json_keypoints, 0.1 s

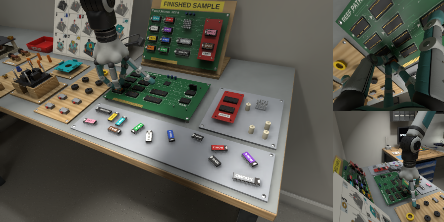R 537 314 33, -1 0 -100, -94 -34 1, 11, tips 0 -14 147, 109 -36 132, 8 11 146, -7 10 146, -110 -35 132. Camera 269 -257 406, 48 60 -64, 74 -67 -7
{"arm": {"points": [537.8, 314.3, 152.9, 551.4, 319.0, 32.8, 522.6, 308.6, 33.0], "thumb": [0.0, -14.0, 146.9], "index": [109.3, -35.5, 132.5], "middle": [7.7, 10.7, 146.3], "ring": [-7.4, 10.4, 146.3], "little": [-110.0, -35.4, 131.9]}}

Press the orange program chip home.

{"arm": {"points": [537.9, 313.6, 147.5, 558.3, 320.7, 27.5, 518.0, 306.1, 27.5], "thumb": [0.0, -19.0, 146.9], "index": [113.3, -36.5, 128.5], "middle": [11.7, 17.7, 149.3], "ring": [-12.4, 18.4, 149.3], "little": [-113.5, -36.5, 128.4]}}
